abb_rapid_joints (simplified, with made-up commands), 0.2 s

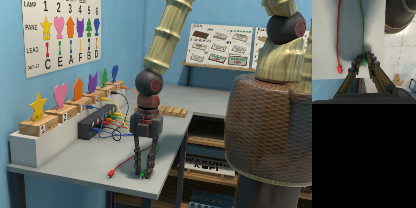R joints -42 33 44 84 -1 19 -46, 431 358 20, 1 0 -100, -100 0 -1, 22. Torso joints 342. Base. Camera 206 1171 471, 23 -94 -27, -97 -25 6
MoveAbsJ [-42.0,32.7,43.6,83.6,-1.4,19.3,-46.4], v10, fine, tool0;
g_MoveTo 21.8;
Set_torso [342.4];
Set_base [0.0,0.0,0.0];

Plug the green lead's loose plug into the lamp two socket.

MoveAbsJ [-41.9,33.1,43.7,83.3,-1.4,19.2,-46.5], v10, fine, tool0;
g_MoveTo 0.0;
